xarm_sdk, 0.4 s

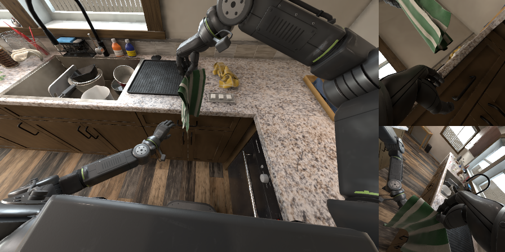R 499 52 1188, 6 4 -100, 15 99 5, 0, tips 15 40 102, 20 50 106, 4 47 105, -10 42 102, -23 44 92. L 485 139 863, 63 -25 -74, -67 30 -68, 48, tips 13 -9 104, 18 -69 105, 3 -70 105, -11 -70 102, -23 -72 92. Base. Head 6 54. Camera 126 8 1423, 58 6 -81, 10 -100 0
right.set_servo_cartesian([499.1, 52.3, 1187.9, 177.3, 2.9, 171.4])
right.set_gripper_position(0)
right.move_thumb(14.7, 39.8, 101.8)
right.move_index(19.8, 49.6, 105.7)
right.move_middle(3.9, 47.0, 104.7)
right.move_ring(-10.0, 42.4, 102.4)
right.move_little(-22.7, 43.9, 92.1)
left.set_servo_cartesian([485.1, 139.4, 863.3, -137.4, 1.1, -112.8])
left.set_gripper_position(501)
left.move_thumb(12.7, -9.3, 104.3)
left.move_index(18.0, -69.3, 105.1)
left.move_middle(3.3, -69.6, 105.3)
left.move_ring(-10.7, -69.9, 102.3)
left.move_little(-23.3, -71.6, 91.9)
base.move(0.0, 0.0, 0.0)
head.move(5.7, 54.3)

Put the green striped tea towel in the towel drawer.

right.set_servo_cartesian([498.9, 51.7, 1187.9, 177.2, 2.8, 171.4])
right.move_thumb(17.4, 65.5, 85.5)
right.move_index(16.5, 29.0, 96.3)
right.move_middle(3.9, 38.8, 100.5)
right.move_ring(-10.0, 42.3, 102.4)
right.move_little(-22.6, 43.9, 92.2)
left.set_servo_cartesian([486.9, 94.1, 852.3, -134.3, -0.3, -102.2])
left.move_thumb(12.7, -9.1, 104.3)
left.move_index(18.0, -68.6, 105.1)
left.move_middle(3.3, -69.2, 105.3)
left.move_ring(-10.6, -69.2, 102.4)
left.move_little(-23.2, -71.1, 91.9)
